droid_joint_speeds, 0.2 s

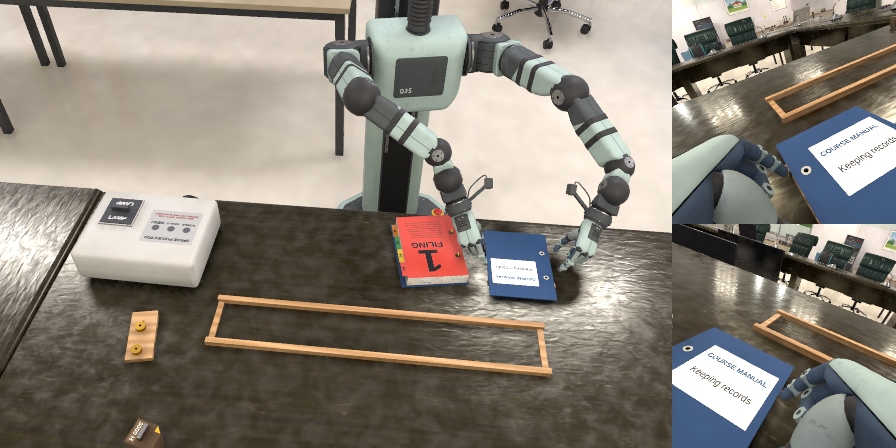R joints 107 2 55 78 32 16 11, 623 78 47, 10 51 -85, 98 -20 0, 36, tips 12 6 104, 12 73 105, 5 37 62, -8 34 55. L joints 102 24 -1 43 -49 -29 10, 665 255 48, -11 -52 -85, -98 22 -1, 36, tips 13 -6 105, 12 -73 105, 5 -37 62, -8 -34 55. Torso joints 593. Base. Camera 1607 -397 1170, -70 8 -71, 11 99 0

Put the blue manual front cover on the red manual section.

[-0.22, -0.11, -0.10, -0.18, -0.12, 0.07, -0.03, 0.55, 0.000, 0.000, 0.000, 0.000, 0.000, 0.000, 0.000, 0.000, 0.000, 0.000, 0.000, 0.000, -0.17, -0.05, 0.01, -0.01, 0.08, 0.13, -0.07, 0.55, 0.000, 0.000, 0.000, 0.000, 0.000, 0.000, 0.000, 0.000, 0.000, 0.000, 0.000, 0.000, 0.000, 0.000, 0.000, 0.00]
